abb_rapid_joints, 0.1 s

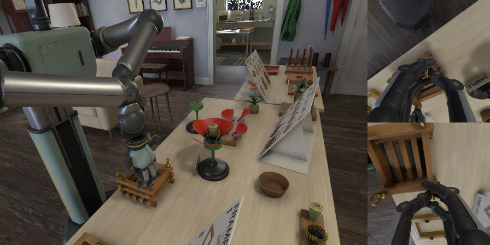R joints 95 32 -109 93 -73 3 157, 552 -174 108, 1 1 -100, 99 -10 1, 0, tips 0 1 142, 23 -4 143, 0 13 147, -23 -7 143. L joints 107 0 -120 101 -57 11 60, 444 -41 108, 0 -1 -100, 63 77 -1, 0, tips 0 3 143, 23 4 143, 0 -10 147, -23 3 143. Torso joints 744. Base. Camera 919 -588 607, -39 79 -48, 91 41 -7
T_ROB_R: MoveAbsJ [95.5,31.7,-109.0,93.5,-73.0,3.4,157.5], vmax, fine, tool0;
T_ROB_R: g_MoveTo 0.0;
T_ROB_R: Set_thumb [0.0,1.0,142.4];
T_ROB_R: Set_index [23.0,-4.4,142.8];
T_ROB_R: Set_middle [0.0,13.4,147.0];
T_ROB_R: Set_ring [-23.0,-6.8,142.8];
T_ROB_L: MoveAbsJ [106.6,-0.3,-120.4,100.8,-56.9,10.9,60.4], vmax, fine, tool0;
T_ROB_L: g_MoveTo 0.0;
T_ROB_L: Set_thumb [0.0,3.4,143.0];
T_ROB_L: Set_index [23.0,4.0,143.2];
T_ROB_L: Set_middle [0.0,-9.6,147.1];
T_ROB_L: Set_ring [-23.0,2.6,143.0];
Set_torso [743.8];
Set_base [0.0,0.0,0.0];

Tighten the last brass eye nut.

T_ROB_R: MoveAbsJ [94.7,31.9,-108.0,92.9,-73.8,2.9,170.4], vmax, fine, tool0;
T_ROB_R: Set_thumb [0.0,7.5,138.9];
T_ROB_R: Set_index [23.0,-3.8,142.7];
T_ROB_R: Set_middle [0.0,5.5,144.6];
T_ROB_R: Set_ring [-23.0,-5.9,143.3];
T_ROB_L: MoveAbsJ [109.5,-2.6,-124.2,100.9,-52.2,13.0,34.9], vmax, fine, tool0;
T_ROB_L: Set_thumb [0.0,-9.3,136.1];
T_ROB_L: Set_index [23.0,5.0,142.6];
T_ROB_L: Set_middle [0.0,2.7,142.0];
T_ROB_L: Set_ring [-23.0,3.7,142.5];
Set_base [0.1,-0.2,0.0];
